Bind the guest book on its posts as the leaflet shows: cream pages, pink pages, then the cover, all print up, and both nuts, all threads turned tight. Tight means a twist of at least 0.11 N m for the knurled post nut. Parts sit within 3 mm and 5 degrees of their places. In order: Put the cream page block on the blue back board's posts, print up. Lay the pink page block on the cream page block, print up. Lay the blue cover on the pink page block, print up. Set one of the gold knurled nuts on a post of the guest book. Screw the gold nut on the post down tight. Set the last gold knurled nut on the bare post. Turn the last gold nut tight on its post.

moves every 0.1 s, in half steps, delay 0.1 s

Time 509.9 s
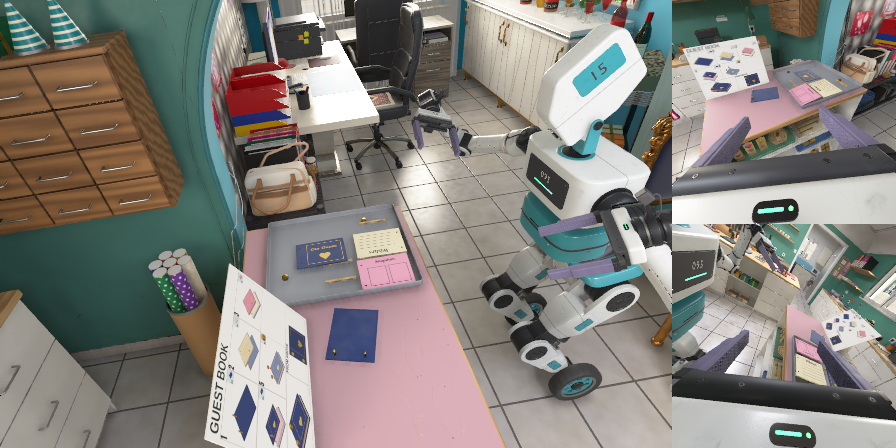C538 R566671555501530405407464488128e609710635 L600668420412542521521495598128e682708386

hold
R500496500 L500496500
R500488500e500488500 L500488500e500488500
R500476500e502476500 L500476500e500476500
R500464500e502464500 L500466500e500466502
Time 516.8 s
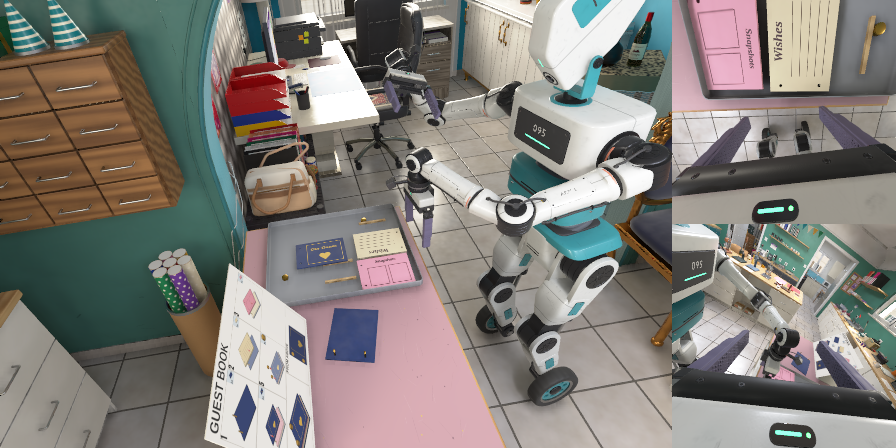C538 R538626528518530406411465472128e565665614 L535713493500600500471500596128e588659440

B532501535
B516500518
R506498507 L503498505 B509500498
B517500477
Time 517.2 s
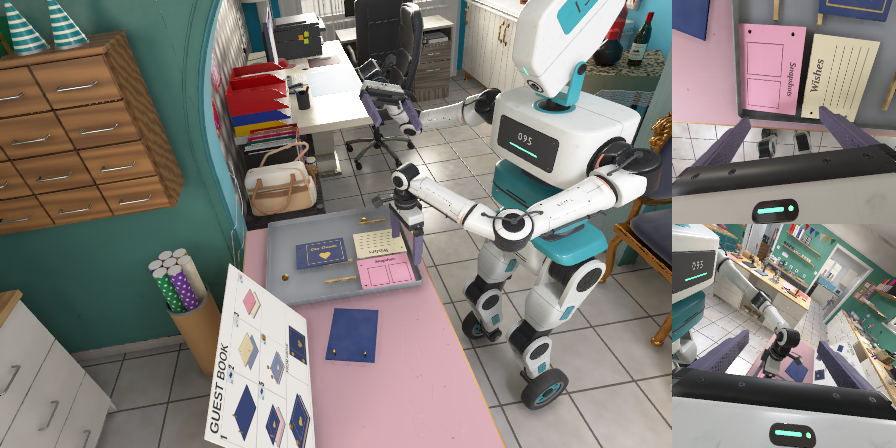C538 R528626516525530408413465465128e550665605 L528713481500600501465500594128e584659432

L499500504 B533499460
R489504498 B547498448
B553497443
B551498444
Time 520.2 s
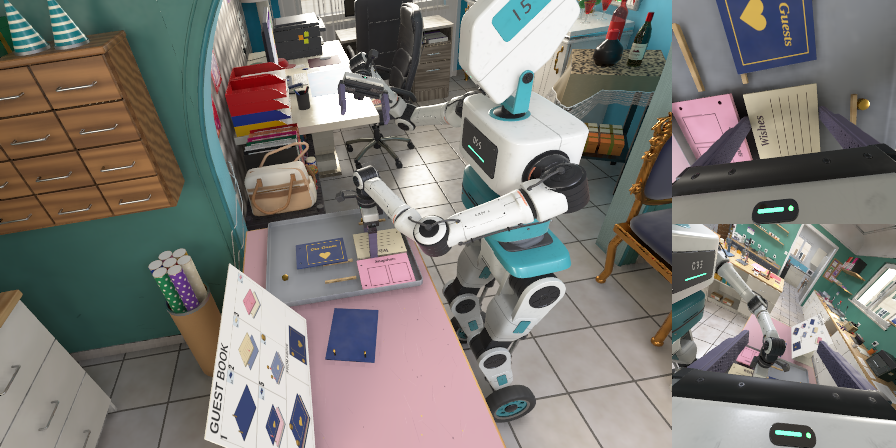C538 R505625536501530405407464488128e547665616 L501726504500600500489500599128e540666440

hold
hold
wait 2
L500476500
L498450499500502500500
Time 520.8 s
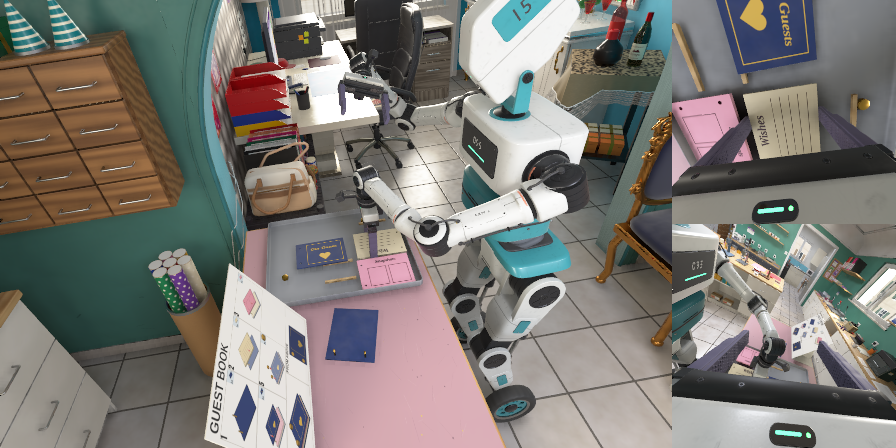C538 R505625536501530405407464488128e547665616 L501726504500600500489500599123e540666440

L493434489500510500500
L490432476500518500500
L486446464500528500500e488454468
L484464459500534498500
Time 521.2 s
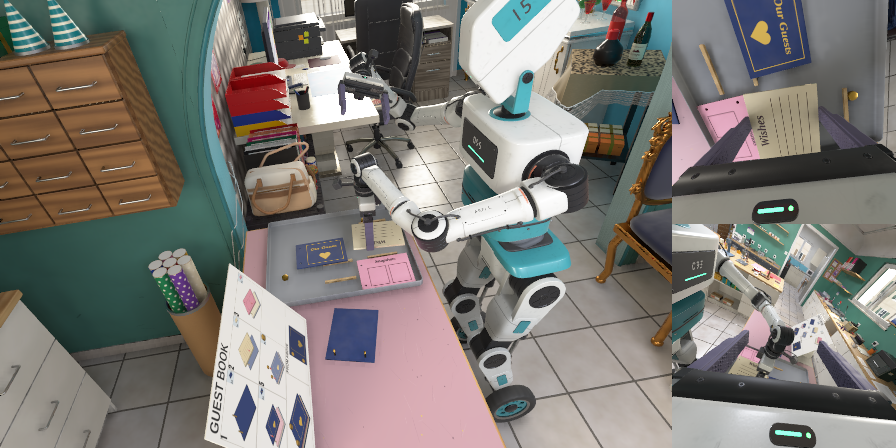C538 R505625536501530405407464488128e547665616 L499711499499600500503500600123e537657435

L483482455500536498500
L483492455500536500500
L485498454500536500500
L485500454500536500500
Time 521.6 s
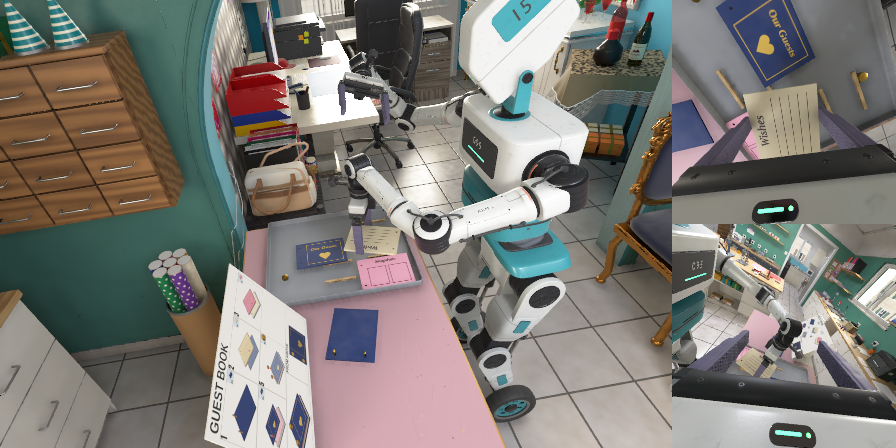C538 R505625536501530405407464488128e547665616 L496709490500600500527500596123e537654430

L485502454500536500500
L485504454500536500500
L487504454500536498500
L487504454500536498500
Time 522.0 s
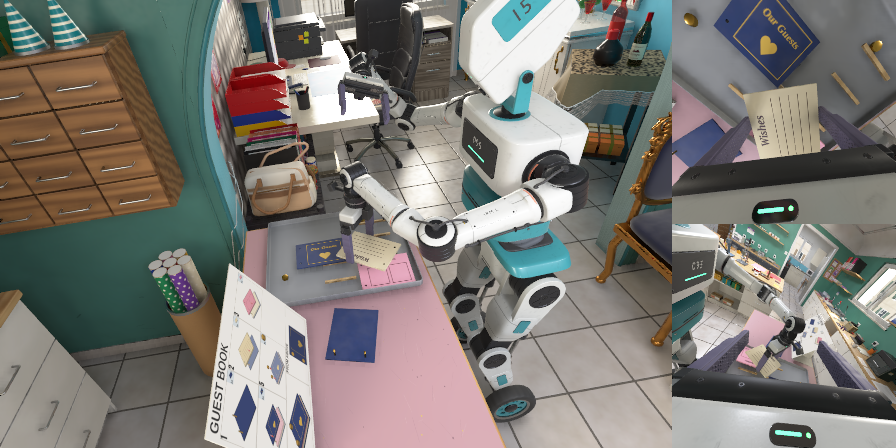C538 R505625536501530405407464488128e547665616 L492710480500600500552500585123e538653423

L489506451500536500500
L489506451500536500500
L489506451500536500500
L489506451500536500500
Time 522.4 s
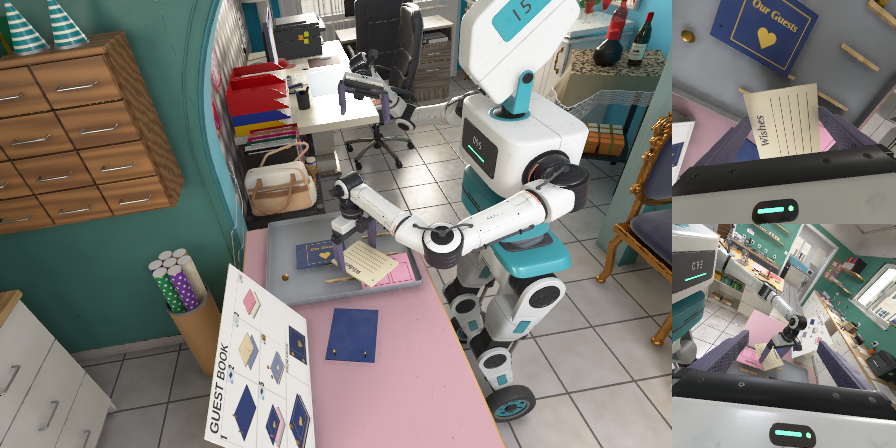C538 R505625536501530405407464488128e547665616 L490711470500600501574499568123e540653416

L491508451500536500500
L491508451498536500500
L491508451498536500500
L490508449500536500500
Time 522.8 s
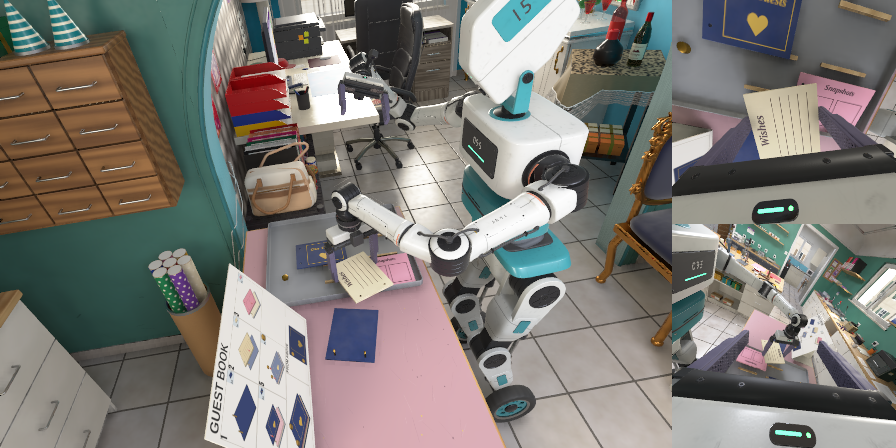C538 R505625536501530405407464488128e547665616 L487713459500600500589500545123e542652410

L490510449500536500500
L492510446500536500500
L492510448500538500500
L492510448500538500500
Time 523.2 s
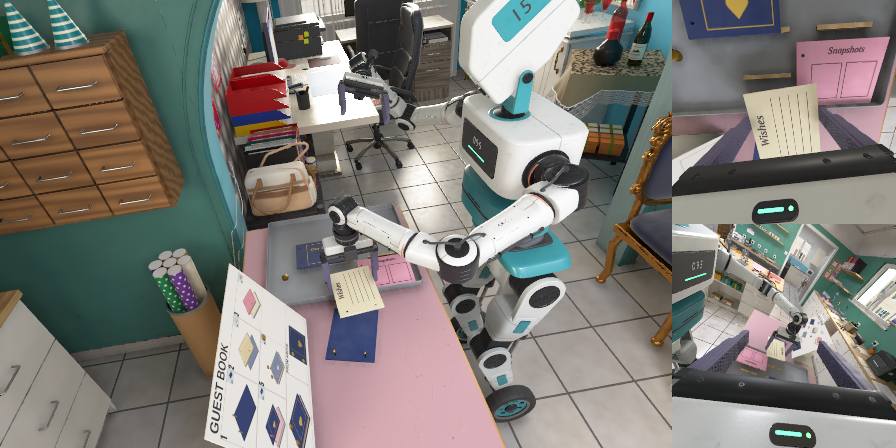C538 R505625536501530405407464488128e547665616 L485715448500600501598500519123e545652404

L492510448498534500500
L493508452498532500500
L495506462500526500500
L496502472500518500500
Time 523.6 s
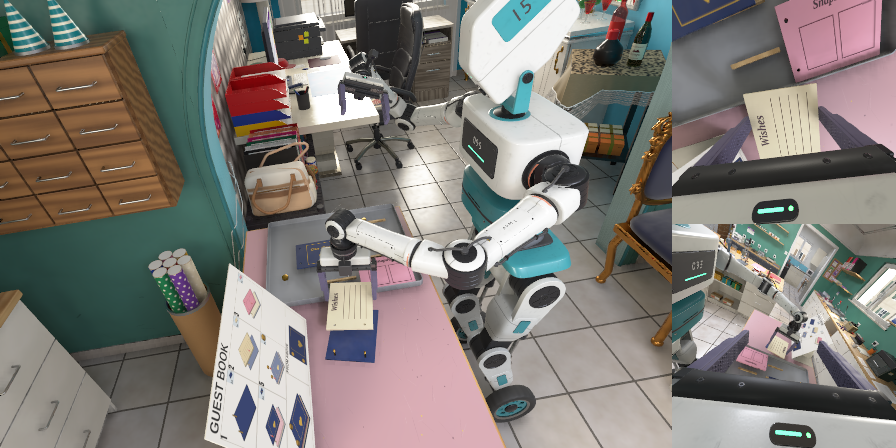C538 R505625536501530405407464488128e547665616 L483717437500600500600500493123e548652399

L498502484
L499500496
hold
hold
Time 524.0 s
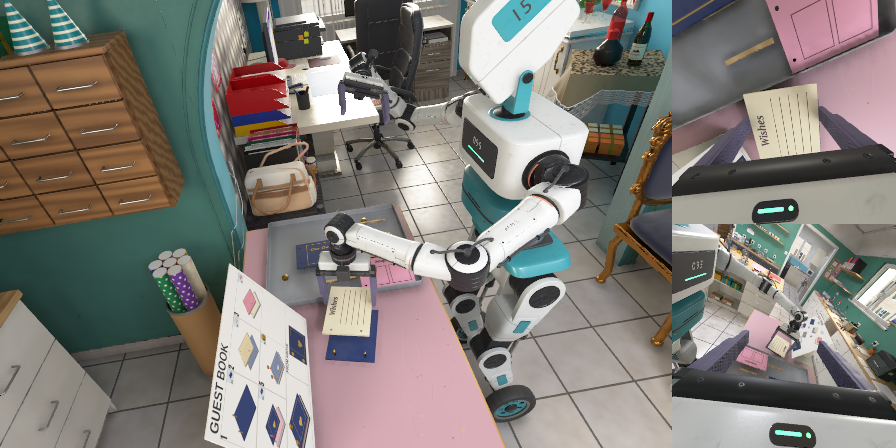C538 R505625536501530405407464488128e547665616 L483717435500600500599500487123e549652398

hold
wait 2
L503502487500502500500
L505506470
L507510459
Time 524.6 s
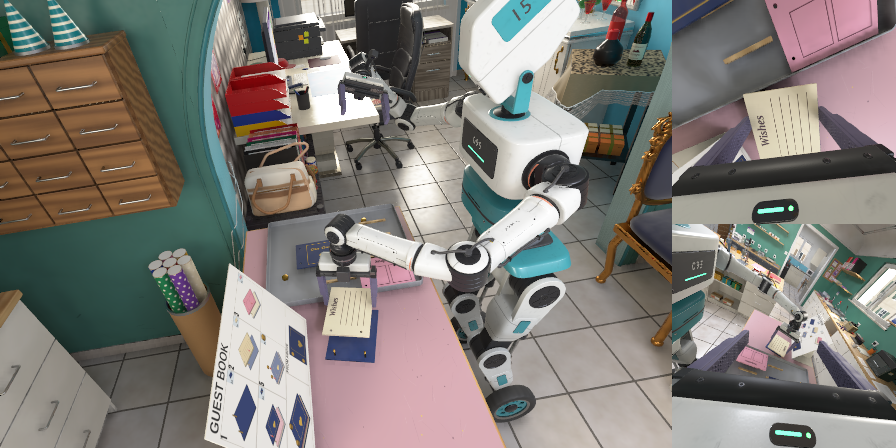C538 R505625536501530405407464488128e547665616 L483718433500600500599500486123e549652397

L507512459
L506510464
L504506472498500500500
L501506485
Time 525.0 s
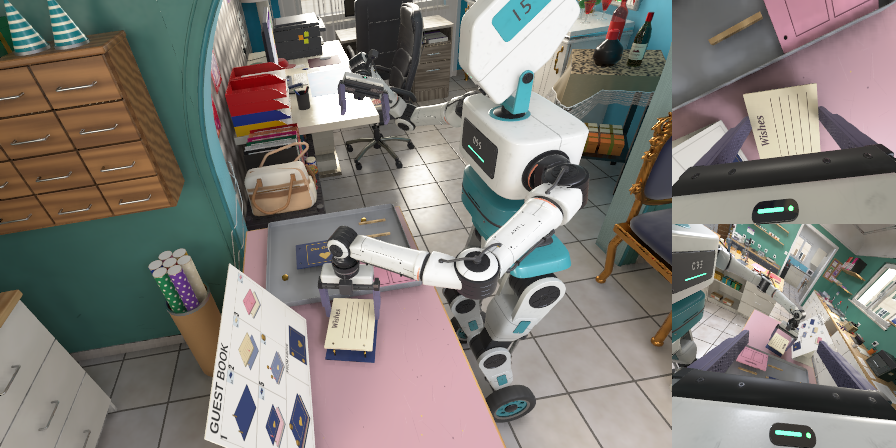C538 R505625536501530405407464488128e547665616 L485720425500600500599500487123e553652393

L501510496
L500512500
L500510500
L500510500
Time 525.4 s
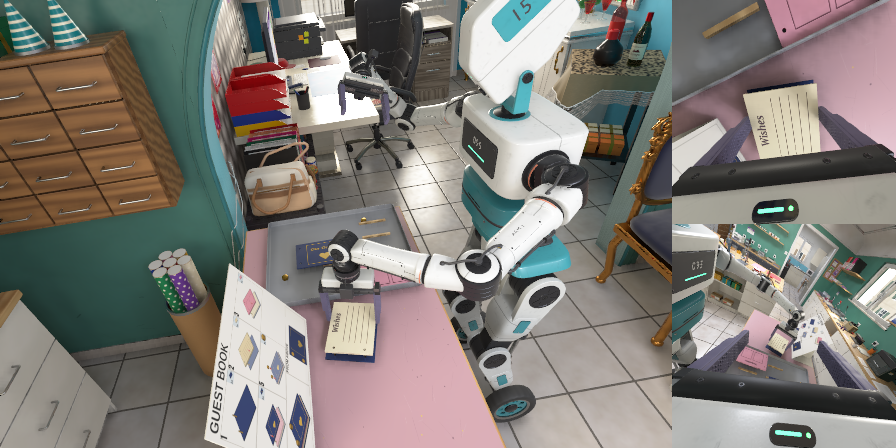C538 R505625536501530405407464488128e547665616 L485722423500600500599500487123e553653392

L500510500
hold
hold
hold
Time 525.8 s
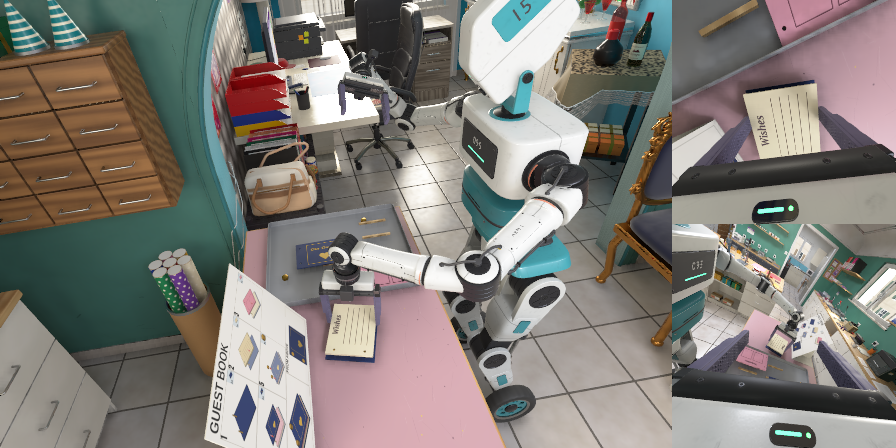C538 R505625536501530405407464488128e547665616 L485724423500600500599500487123e553654393

L500500500
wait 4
L502498500
hold
hold
hold
L500510500
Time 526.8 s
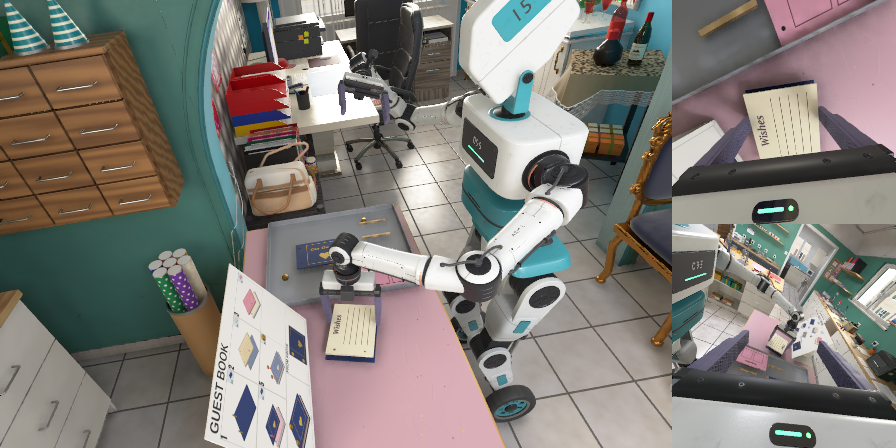C538 R505625536501530405407464488128e547665616 L485724423500600500599500487123e553654392

L500518500
L500522500
L500520500
hold
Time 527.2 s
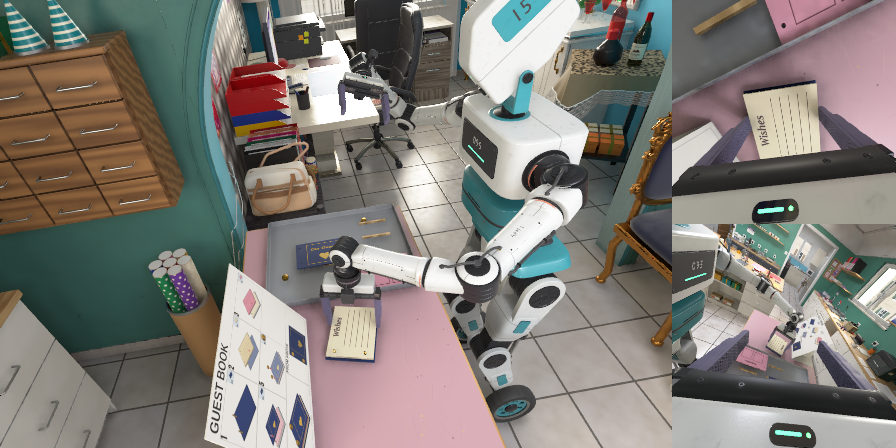C538 R505625536501530405407464488128e547665616 L485728423500600500599500487123e553656393

L500504500
hold
hold
hold
L500504500500500500510
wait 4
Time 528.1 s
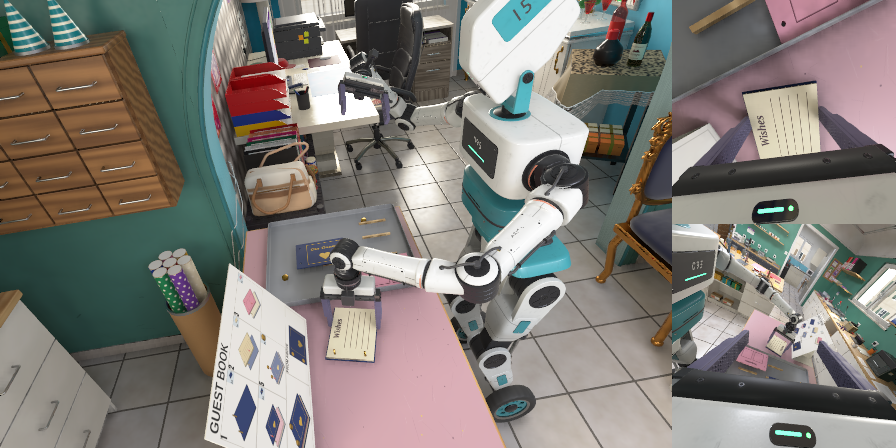C538 R505625536501530405407464488128e547665616 L485728423500600500599500486128e553656393

hold
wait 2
L500478500
L500452500
L503430503500506502500
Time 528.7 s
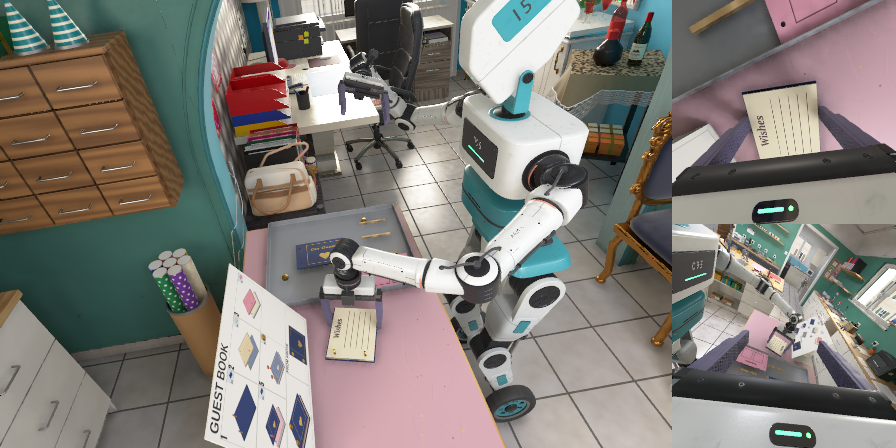C538 R505625536501530405407464488128e547665616 L485725423500600500599500486128e553654392

L509424510499512504460
L515432521497520507460
L519446530498530509460
L521462536496534511500
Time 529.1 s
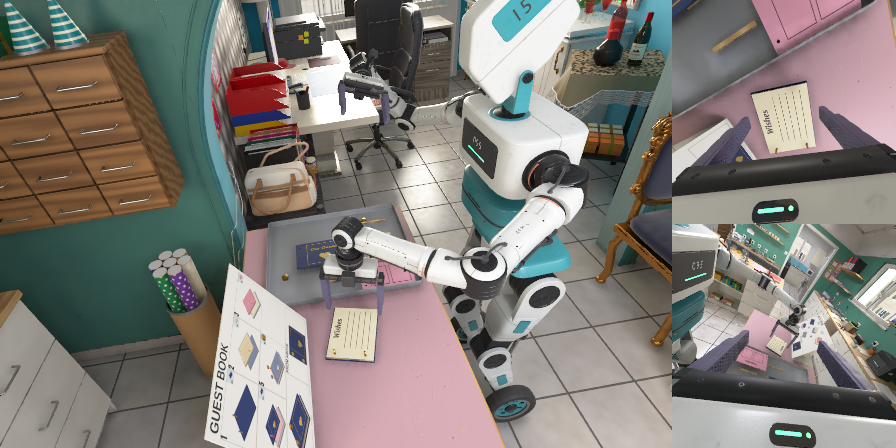C538 R505625536501530405407464488128e547665616 L487710427495600499597504475124e555648389

L523476536496534509460
L523486538496536509460
L523492538494536510460
L525498537494536510460
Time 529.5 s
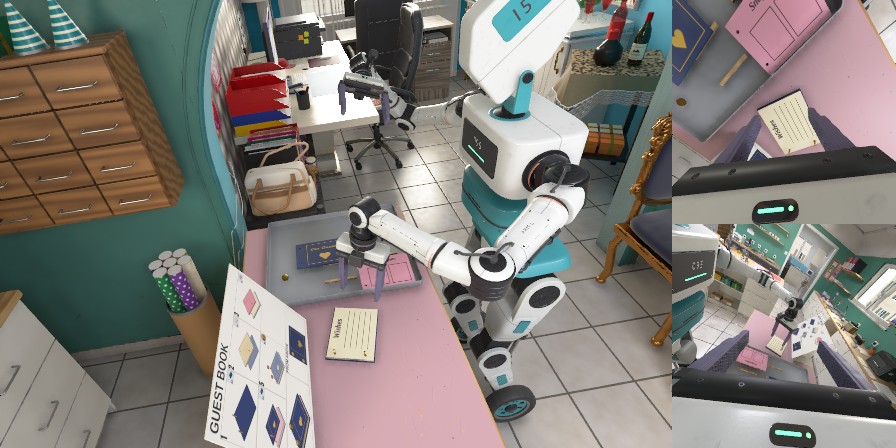C538 R505625536501530405407464488128e547665616 L492706434488599498588510453088e557647387

L525500535494536510460
L523504536492534510460
L523506536490534511460
L523510538490534509460
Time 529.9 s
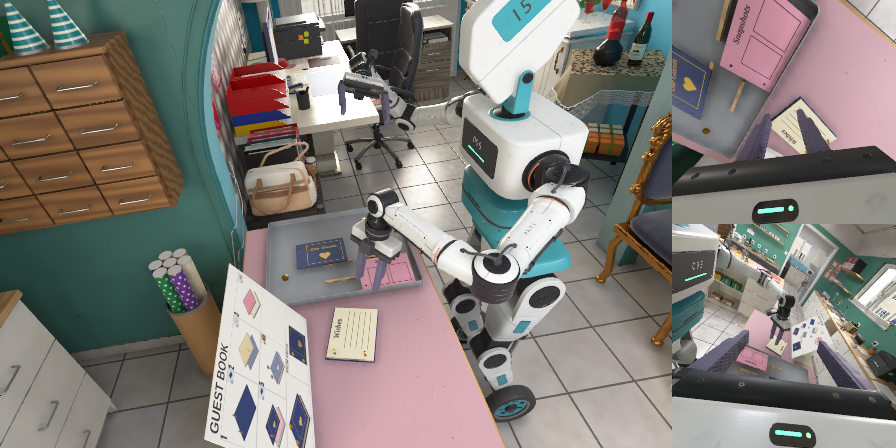C538 R505625536501530405407464488128e547665616 L497705442479598497571513431048e558647385

L523510538490534509467
L525512537490534509500
L525514535490534509500
L523514536488534509500
